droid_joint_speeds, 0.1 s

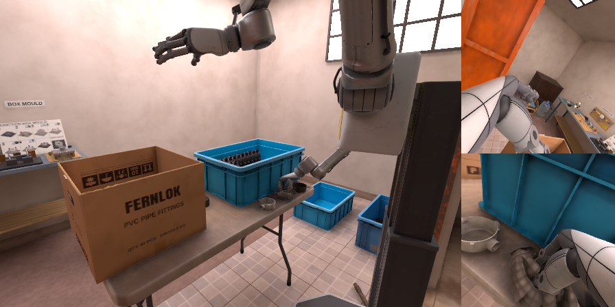R joints -3 57 -56 105 -18 -33 100, 408 -308 22, 4 25 -97, 99 -12 1, 0, tips 16 38 135, 28 52 135, 6 53 135, -11 47 60. L joints -3 127 28 133 -125 76 -11, 533 380 707, 92 -14 -37, -19 -98 -8, 104, tips 9 10 133, 25 -112 135, 7 -113 135, -11 -113 131. Torso joints 865. Base. Camera 60 908 612, 48 -84 -26, -87 -50 -1

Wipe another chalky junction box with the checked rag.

[-0.20, -0.04, 0.05, 0.24, -0.16, -0.19, -0.03, 1.00, -0.001, -0.003, -0.009, 0.000, 0.000, 0.000, 0.000, 0.000, 0.000, 0.000, 0.000, 0.000, 0.08, -0.07, -0.02, 0.04, 0.01, 0.05, -0.05, 0.00, 0.000, 0.000, 0.000, 0.000, 0.000, 0.000, 0.000, 0.000, 0.000, 0.000, 0.000, 0.000, 0.000, 0.000, 0.000, 0.00]
